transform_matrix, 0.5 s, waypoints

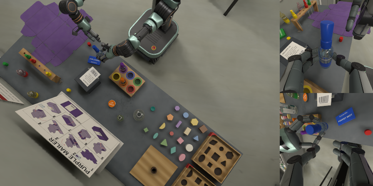R 612 -23 193, -1 55 -83, 3 -83 -55, 34, tips 0 -26 146, 12 25 147, -12 25 147. L 654 42 143, 33 -64 -69, -93 -34 -12, 29, tips 0 22 144, 12 -25 147, -12 -24 146. Base. Camera 850 504 1303, -13 -10 -99, -63 77 0
right matrix: 0.999 0.031 -0.013 0.612 0.034 -0.832 0.554 -0.023 0.006 -0.554 -0.832 0.193; gripper: 0.034; thumb: 0.000 -0.026 0.146; index: 0.012 0.025 0.147; middle: -0.012 0.025 0.147
left matrix: 0.161 -0.931 0.327 0.654 -0.684 -0.345 -0.643 0.042 0.711 -0.120 -0.693 0.143; gripper: 0.029; thumb: 0.000 0.022 0.144; index: 0.012 -0.025 0.147; middle: -0.012 -0.024 0.146
base: 0.000 0.000 0.000

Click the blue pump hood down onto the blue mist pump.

right matrix: 1.000 -0.004 -0.008 0.591 0.002 -0.790 0.614 -0.024 -0.009 -0.614 -0.789 0.163
left matrix: 0.179 -0.915 0.362 0.610 -0.447 -0.403 -0.799 0.011 0.877 -0.018 -0.481 0.076; gripper: 0.014; thumb: 0.000 -0.007 0.130; index: 0.012 0.001 0.136; middle: -0.012 0.001 0.137
base: 0.000 -0.001 0.001
